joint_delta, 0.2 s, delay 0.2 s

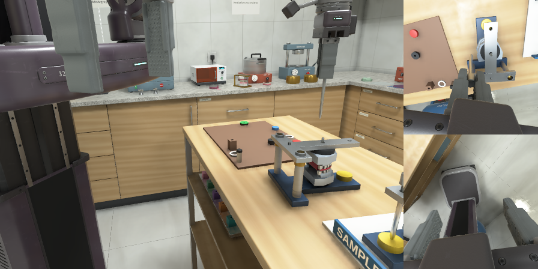R joints -8 8 4 137 0 31 8, 316 -152 1165, 0 0 -100, 0 -100 0, 94. L joints 16 23 30 82 0 44 0, 470 312 1115, 0 1 -100, 28 -96 0, 13. Torso joints 874. Base. Camera 489 -351 1187, -42 85 -33, 90 44 -3

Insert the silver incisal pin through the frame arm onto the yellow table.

R500499500501501500499500 L459632446363504554495487 B500500500
